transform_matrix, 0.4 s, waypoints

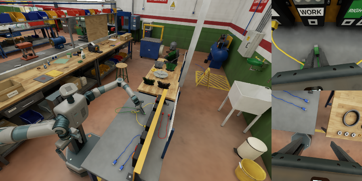R 455 -381 364, 0 0 -100, 0 -100 0, 128. L 708 465 18, 49 10 -87, 20 -98 0, 21. Base. Camera 978 -636 1210, -27 76 -59, 93 37 5
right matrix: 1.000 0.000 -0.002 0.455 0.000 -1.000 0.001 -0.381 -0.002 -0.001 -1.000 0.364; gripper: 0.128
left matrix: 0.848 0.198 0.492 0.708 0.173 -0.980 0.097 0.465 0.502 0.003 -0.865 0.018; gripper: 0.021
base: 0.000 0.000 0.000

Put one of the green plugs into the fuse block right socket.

right matrix: 1.000 -0.001 -0.001 0.455 -0.001 -1.000 0.001 -0.381 -0.001 -0.001 -1.000 0.364
left matrix: 0.850 0.190 0.492 0.708 0.163 -0.982 0.099 0.464 0.502 -0.004 -0.865 0.046; gripper: 0.000
base: 0.000 0.000 -0.001
